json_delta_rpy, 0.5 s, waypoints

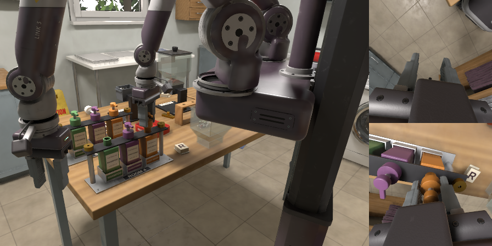R 383 12 162, 0 0 -100, 6 -100 0, 35. L 364 399 164, 1 0 -100, -91 -41 -1, 41. Base. Camera -103 690 521, 41 -82 -40, -88 -46 3

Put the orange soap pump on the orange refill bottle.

{"right": {"position": {"x": -0.2, "y": 0.8, "z": -13.3}, "grip": 0.32}, "left": {"position": {"x": -0.1, "y": 0.0, "z": 0.0}}, "base": {"forward": -0.1, "left": -0.2, "turn_left": 0.0}}
